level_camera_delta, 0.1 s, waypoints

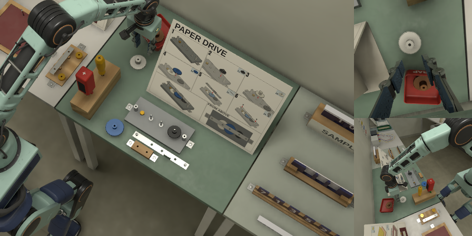R -17 1672 923, 0 100 1, -84 -1 54, 42. Base. Camera 1746, 5 93 37, 100 -6 0

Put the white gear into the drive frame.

R492506486501500499500 B500500500
